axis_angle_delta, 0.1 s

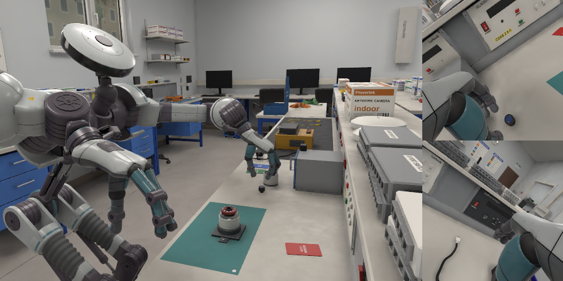R 585 -483 194, 28 -16 -95, 91 -28 31, 119, tips 21 -14 152, 30 130 154, 6 130 154. L 677 209 67, 0 0 -100, -100 3 0, 36, tips 22 -30 153, 34 -86 154, 9 -86 154. Base. Camera 877 -919 458, -32 92 -22, 94 33 -2

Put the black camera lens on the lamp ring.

right position: 0.0 0.0 0.0; thumb: 0.0 0.0 0.0; index: 0.0 0.0 0.0; middle: 0.0 0.0 0.0
left position: 0.6 -1.9 -1.5; rotation: 0.55 0.30 -0.78 0.1; gripper: 3.6; thumb: 0.0 0.0 0.0; index: 0.0 0.0 0.0; middle: 0.0 0.0 0.0
base: 0.0 0.0 0.0
